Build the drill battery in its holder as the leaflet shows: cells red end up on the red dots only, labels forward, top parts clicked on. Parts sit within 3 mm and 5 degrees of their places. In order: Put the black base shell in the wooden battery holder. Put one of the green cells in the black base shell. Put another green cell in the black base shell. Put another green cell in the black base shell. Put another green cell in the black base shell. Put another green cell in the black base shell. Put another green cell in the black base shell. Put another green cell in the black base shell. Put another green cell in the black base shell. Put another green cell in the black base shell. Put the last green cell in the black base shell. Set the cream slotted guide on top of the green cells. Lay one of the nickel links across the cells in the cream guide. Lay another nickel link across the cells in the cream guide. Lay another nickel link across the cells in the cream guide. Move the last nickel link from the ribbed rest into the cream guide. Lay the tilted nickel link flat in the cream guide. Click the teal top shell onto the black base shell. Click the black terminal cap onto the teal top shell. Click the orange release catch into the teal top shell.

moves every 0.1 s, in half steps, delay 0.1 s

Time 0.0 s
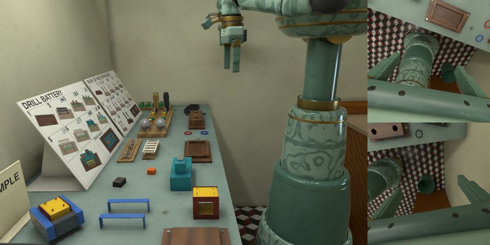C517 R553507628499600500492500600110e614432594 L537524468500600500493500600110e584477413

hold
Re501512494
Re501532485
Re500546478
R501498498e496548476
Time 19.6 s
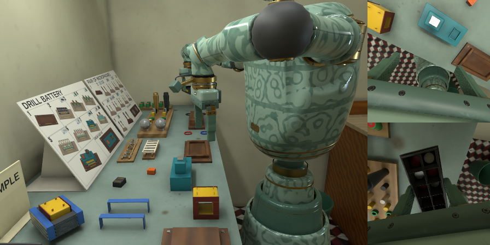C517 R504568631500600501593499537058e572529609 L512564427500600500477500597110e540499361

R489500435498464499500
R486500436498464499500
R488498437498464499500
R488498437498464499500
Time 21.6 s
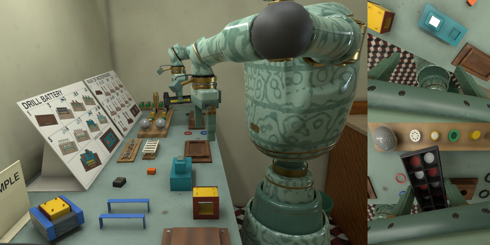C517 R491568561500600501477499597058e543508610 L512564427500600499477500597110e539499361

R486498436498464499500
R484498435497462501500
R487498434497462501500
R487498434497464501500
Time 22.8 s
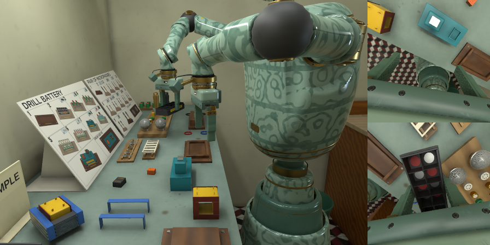C517 R482568518500600501412500547058e505477577 L512564427500600499477500597110e539499361

R490504442497464501500e471512458
R491516454499464502500e473522463
R494526466500464500500
R496530480498470499500
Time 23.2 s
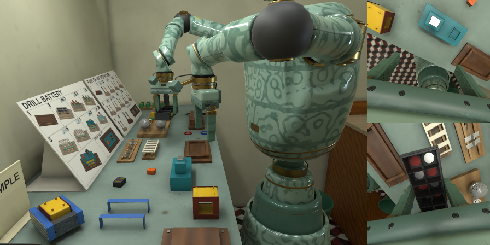C517 R480569506500600500402500520058e498479566 L512564427500600500477500597110e539499361

R500530491497478501500
R501518498499488502500
hold
hold
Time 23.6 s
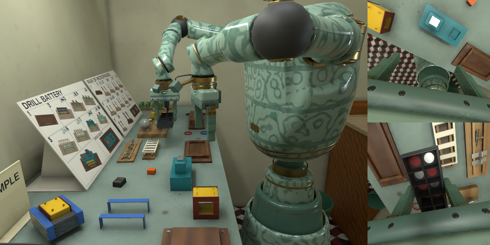C517 R479575503500600500400500503058e496484563 L512564427500600500477500597110e539499361

hold
hold
R519498487
R542498471
R563498455e488496464
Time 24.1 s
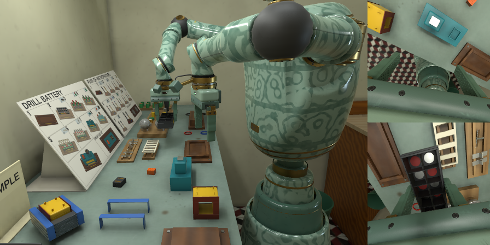C517 R481575502500600500400500503058e496483563 L512564427500600500477500597110e540499361

R577500446e482532472
R568502455e482556487
R536502480e491534496
R511500496e498510504
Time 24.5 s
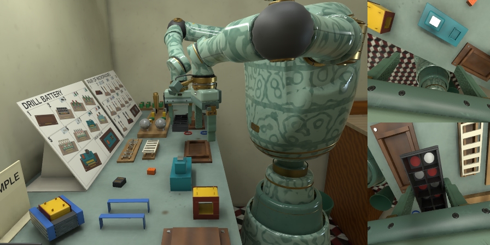C517 R495576492500600500400500503058e492488556 L512564427500600500477500597110e540499361

hold
hold
hold
R499500502500502500500
R498500508 B499502503
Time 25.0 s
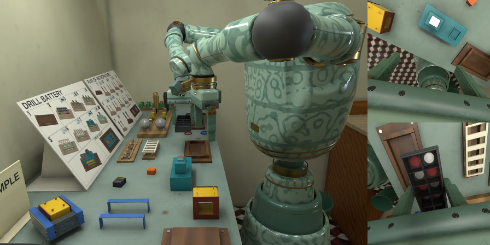C517 R497576491500600500400500503058e492490557 L512564427500600500477500597110e540499361

R497498516500502500500 B498504506
R496498522500504500500 B498505508
R493498530500506500500 B497507511
R490498535500506500500 B495509514
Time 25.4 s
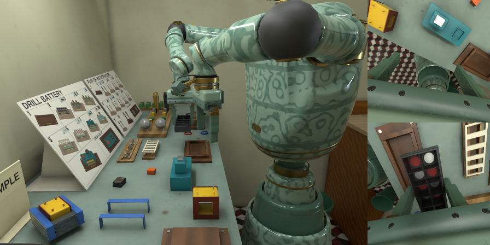C517 R496576492500600500400500504058e493490557 L514564424500600500476500597110e542499359

R492498540500506500500 B495510516
R491498547502506501500e518506546 B495511518
R487500551502508501500e521512554 B494513519
R486500553500508500500e524506551 B493514520
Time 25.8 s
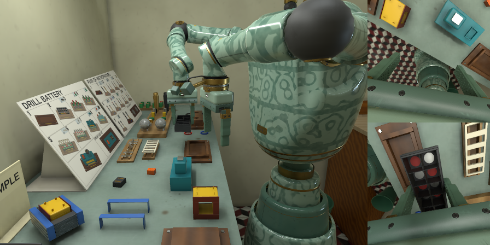C517 R496576492500600499400500504058e496490558 L520564417500600500471500596110e552499353

R486498553500508500500e527504555 B493514521
R487498556502510501500 B493514522
R487500556502510501500 B493514522
R486498553500508500500 B494513521
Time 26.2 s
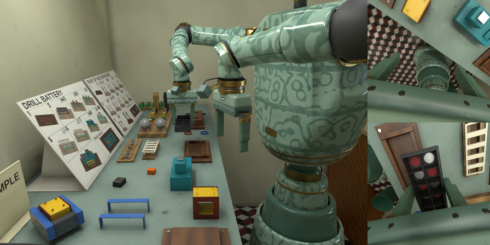C517 R497576492500600499400500504058e501492559 L529564407500600500465500594110e564499345

R489498552500508500500 B494512520
R488500549502508501500 B494512519
R490500544502506501500e527512541 B494511517
R491498538500506500500e526518534 B495510515
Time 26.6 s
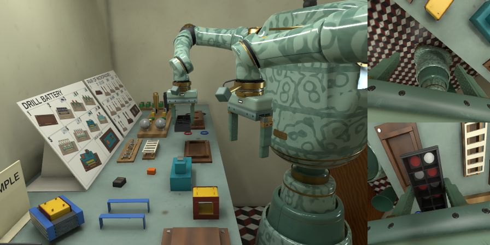C517 R496576492500600499400500504058e506493559 L537564398500600500459500591110e577499338

R491500533500506500500 B496509513
R493500525 B497507510
R496500518502502501500 B498504507
R497498512 B499503504
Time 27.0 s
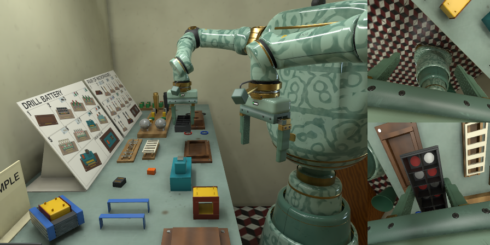C517 R497576492500600499400500504058e511496559 L544564392500600500455500590110e585499334

hold
hold
hold
hold
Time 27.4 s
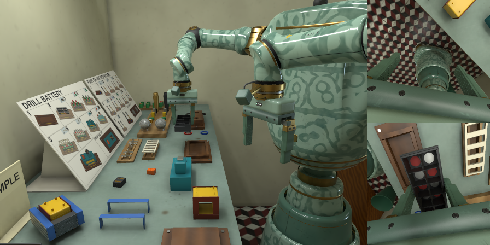C517 R496576492500600500400500503058e511496558 L545564391500600500455500589110e587498333

Re498488499
Re496474489 Le500500500
Re494462484 Le500498500
Re494456480
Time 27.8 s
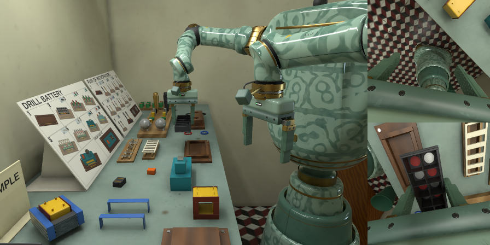C517 R497576492500600500400500504058e510491556 L545564391500600500455500589110e587498333

Re494454475
Re494452471
Re495454469
hold
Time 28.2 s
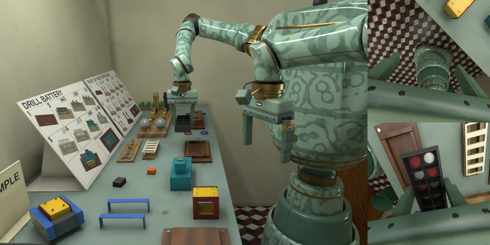C517 R496576492499600500400499504058e509483552 L544564391500600499455500589110e587498333

Re500488491
hold
hold
hold
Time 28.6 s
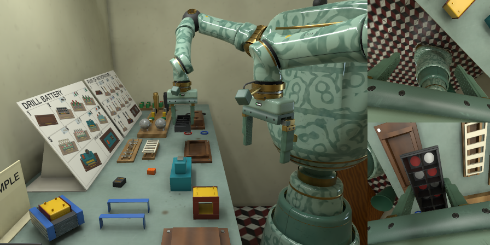C517 R496576492500600500400500504058e509479550 L544564391500600500455500589110e587498333

R520516505
R537534511
R542540513
R541536513498498499500
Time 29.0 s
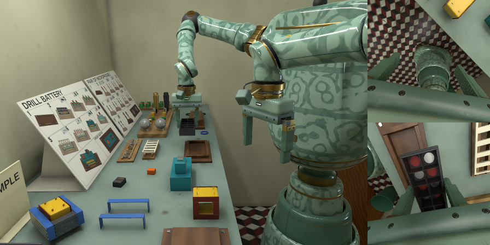C517 R501581493499600500400499504058e509481550 L544564391500600500455500589110e587498333

R525522507
hold
R502498501
hold
R502500496
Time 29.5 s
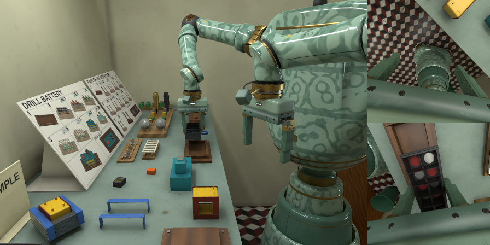C517 R506585495500600499400500503058e508484551 L544564391500600500455500589110e587498333

R505502480501500503500
R509508462e472498456
R512518455e467508443
R514528456e467514443
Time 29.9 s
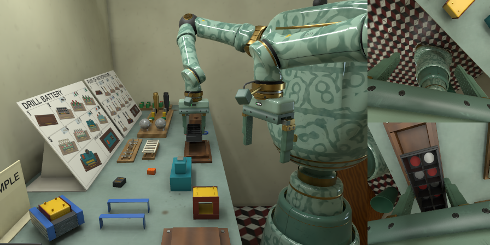C517 R507586490499600500400499503058e505484545 L545564391500600499455500589110e587498333

R512530466e474518452
R507528475e481520465
R503524488e490518484
R502520496
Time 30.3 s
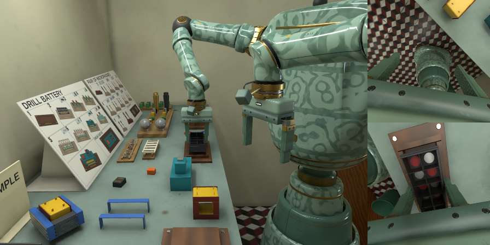C517 R509592483499600500400499503058e499487534 L545564391500600499455500589110e587498333

R500514500
R502510501
R502506501
hold
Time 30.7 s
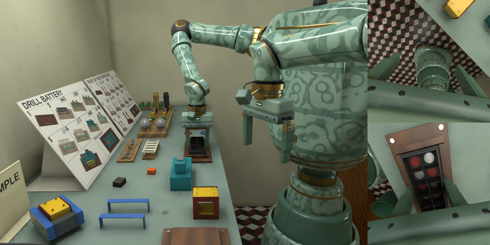C517 R509596482499600500400499503058e498490532 L545564391500600499455500589110e587498333

hold
R500502500500500500515
hold
R502502501
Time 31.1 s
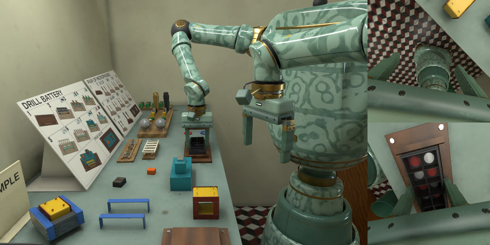C517 R509596482500600500400500503072e498490532 L545564391500600500455500589110e587498333

hold
R502488501
R502466501
R501440503499504502500
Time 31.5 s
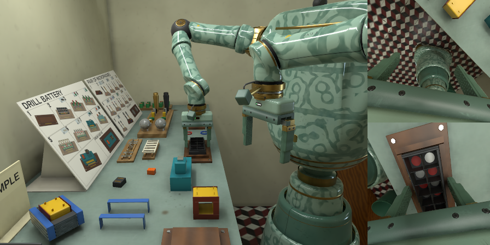C517 R509593482500600500400500503073e499487533 L544564391500600500455500589110e587498333

R499416502499510502500e528444531
R495404511502512501463e537440544
R487402527503512499500
R481408544501514498500
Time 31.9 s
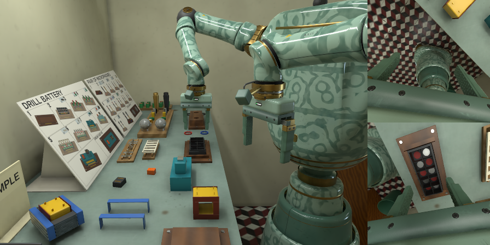C517 R508576484498600500400498510052e504478540 L544564391500600500455500589110e587498333

R479416559501514498500
R484432567503514499500e570506591
R490454573503514499500e566536589
R494470574503512499500e563564583
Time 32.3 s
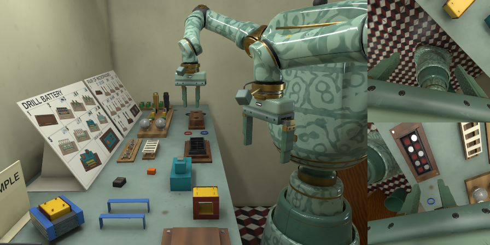C517 R504559497499600499402499520036e519474559 L545564391500600500455500589110e587498333

R496484569503508499500e558552565
R502496561503506499500e552506536
R503498559503508499500e555458519
R503498563502508501500
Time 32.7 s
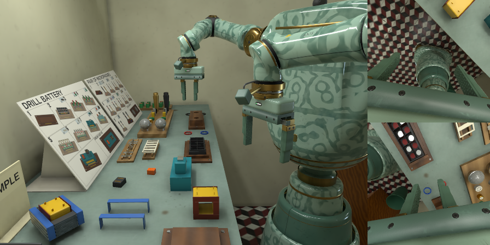C517 R504556511500600499404500526036e532483574 L544564391500600500455500589110e587498333

R505498584502510501500
R505498602503514499500
R504498608503514499500
R504500608502514501500
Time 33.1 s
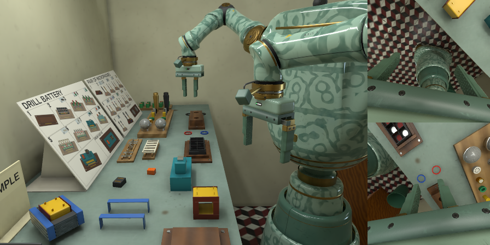C517 R504556530499600500406500535036e548471576 L545564391500600500455500589110e587498333

R505498606502514501500e565486507
R504498608501512498500e557502509
R504500608501512498500e548504507
R503500605503514499500e537506506
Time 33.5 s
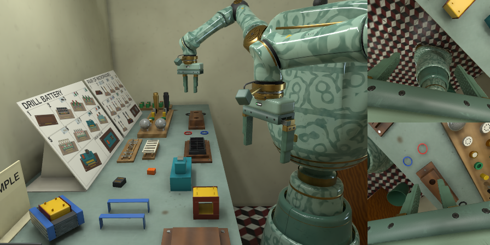C517 R505556554499600499410500544036e564468578 L545564391500600500455500589110e587498333

R503498605503514499500e529504505
R504498604502512501500
R503498588502510501500
R501498564503508499500
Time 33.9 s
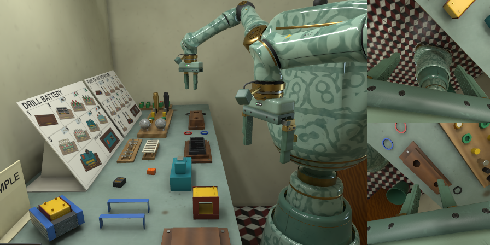C517 R506556577499600499415500553036e571469579 L545564391500600500455500589110e587498333

R500498533
R500500509
hold
hold
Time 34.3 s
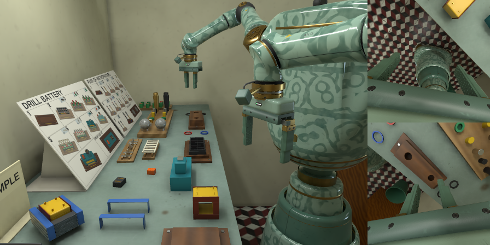C517 R506556583500600500417499555036e572470580 L545564391500600500455500589110e587498333

R500498500
B500496500
B501488501
B502480502
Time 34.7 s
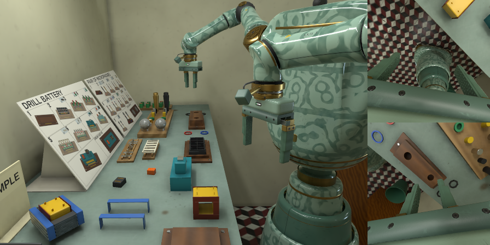C517 R506556584499600501417499555036e571470580 L544564392500600500455500589110e587498334

B502473502
B502466502
B503460502
B504456502
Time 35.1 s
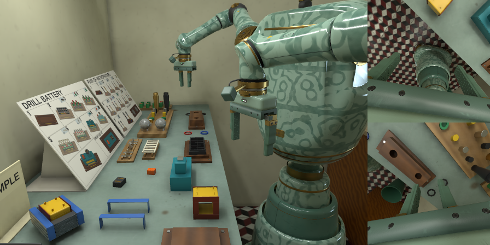C517 R498556595500600501416499555036e564470590 L538564403500600500454500589110e581498344

B504452503
B504450503
B504449503
B504450503
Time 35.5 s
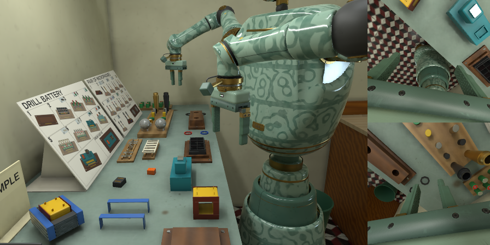C517 R485556612500600501416499554036e552470607 L527564421500600500454500589110e571498361

B504451502
B503455502
B503460502
B503466502
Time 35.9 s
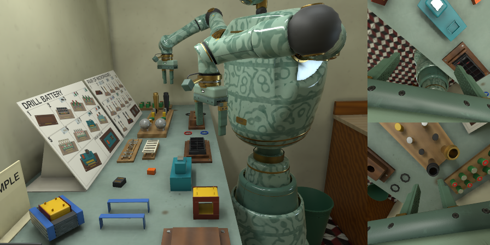C517 R473556629500600501415500553036e540470625 L516564438500600499453501588110e561498379

B502473502
B501480501
B501488501
hold
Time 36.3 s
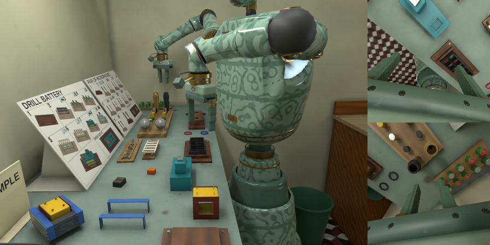C517 R467556638500600501415499553036e533470635 L510564447500600499452501588110e555498390

hold
hold
hold
hold
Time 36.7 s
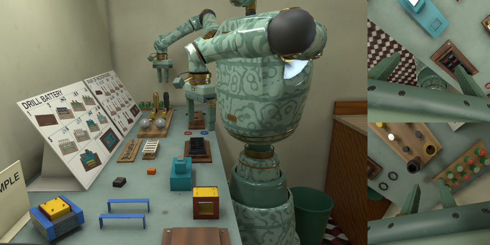C517 R467556638500600501415499553036e532470636 L510564447500600500452500588110e554498391

hold
hold
Re503506504
Re512528512
